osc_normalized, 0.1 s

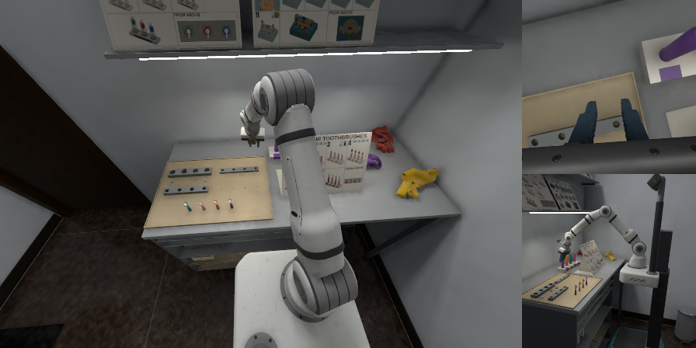R 702 132 148, 32 -5 -95, -14 -99 1, 30. Base. Camera 0 145 759, 63 -4 -77, -7 -100 0

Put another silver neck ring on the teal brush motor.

[-0.048, 0.140, -0.028, -0.005, -0.002, 0.055, 0.46, 0.000, 0.000, 0.000]
